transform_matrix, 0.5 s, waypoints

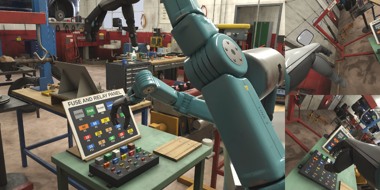R 518 -315 264, 6 -5 -100, 83 -55 8, 40, tips 15 20 124, 24 74 126, 7 74 125. L 455 -19 608, 10 0 -100, -100 0 -10, 96, tips 15 12 123, 21 -106 124, 4 -106 125. Base. Camera 245 642 639, 19 -95 -25, -98 -20 2
right matrix: 0.549 0.834 0.063 0.518 0.836 -0.547 -0.050 -0.315 -0.007 0.081 -0.997 0.264; gripper: 0.040; thumb: 0.015 0.020 0.124; index: 0.024 0.074 0.126; middle: 0.007 0.074 0.125
left matrix: 0.001 -0.995 0.097 0.455 -1.000 -0.001 0.003 -0.019 -0.003 -0.097 -0.995 0.608; gripper: 0.096; thumb: 0.015 0.012 0.123; index: 0.021 -0.106 0.124; middle: 0.004 -0.106 0.125
base: 0.000 0.000 0.000

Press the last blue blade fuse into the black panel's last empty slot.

right matrix: 0.297 0.949 0.108 0.479 0.955 -0.295 -0.035 -0.323 -0.001 0.113 -0.994 0.354; index: 0.023 0.074 0.126
left matrix: 0.001 -0.995 0.097 0.455 -1.000 -0.001 0.003 -0.019 -0.003 -0.097 -0.995 0.609
base: 0.000 -0.001 0.000
